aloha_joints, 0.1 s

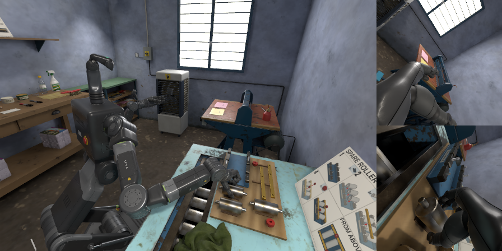R joints -38 56 58 99 78 -58 -59, 325 -655 41, 23 -45 -87, 90 44 0, 57, tips 15 11 124, 24 83 125, 6 83 125, -10 40 66, -21 39 59. L joints 21 -1 0 132 14 -57 88, 521 143 260, 65 -75 10, -76 -65 4, 96, tips 15 12 123, 21 -106 124, 4 -106 125, -13 -107 122, -28 -104 102. Torso joints 261. Base. Camera -271 -939 651, 65 64 -42, 71 -70 3
[0.361, -0.010, 0.001, 2.308, 0.251, -0.991, 1.528, 1.00, 0.015, 0.012, 0.123, 0.021, -0.106, 0.124, 0.004, -0.106, 0.125, -0.013, -0.107, 0.122, -0.028, -0.104, 0.102, -0.665, 0.973, 1.017, 1.732, 1.359, -1.021, -1.030, 0.59, 0.015, 0.011, 0.124, 0.024, 0.083, 0.125, 0.006, 0.083, 0.125, -0.010, 0.040, 0.066, -0.021, 0.039, 0.059, 0.261, 0.000, 0.000, 0.000]

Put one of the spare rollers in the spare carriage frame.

[0.361, -0.010, 0.001, 2.308, 0.251, -0.991, 1.528, 1.00, 0.015, 0.012, 0.123, 0.021, -0.106, 0.124, 0.004, -0.106, 0.125, -0.013, -0.107, 0.122, -0.028, -0.104, 0.102, -0.660, 0.962, 0.996, 1.728, 1.354, -1.002, -1.041, 0.50, 0.015, 0.015, 0.124, 0.023, 0.078, 0.125, 0.006, 0.079, 0.125, -0.010, 0.040, 0.066, -0.021, 0.039, 0.060, 0.261, 0.000, 0.000, 0.000]
